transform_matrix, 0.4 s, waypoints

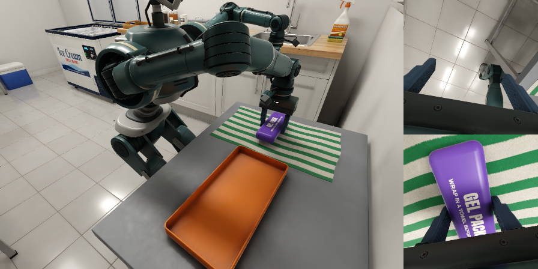R 453 11 33, 0 0 -100, -98 22 0, 65. L 384 383 108, 0 0 -100, 0 -100 0, 110. Base. Camera 457 -630 431, -33 74 -59, 92 39 -2
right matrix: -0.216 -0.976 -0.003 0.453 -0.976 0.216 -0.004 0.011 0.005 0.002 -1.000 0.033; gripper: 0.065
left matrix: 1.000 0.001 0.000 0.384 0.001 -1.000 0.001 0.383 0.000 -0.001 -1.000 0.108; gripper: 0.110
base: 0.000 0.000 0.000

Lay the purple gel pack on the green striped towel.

right matrix: -0.215 -0.977 -0.001 0.453 -0.977 0.215 -0.003 0.011 0.003 0.000 -1.000 0.019; gripper: 0.087
left matrix: 1.000 0.001 0.000 0.383 0.001 -1.000 0.000 0.383 0.000 0.000 -1.000 0.108
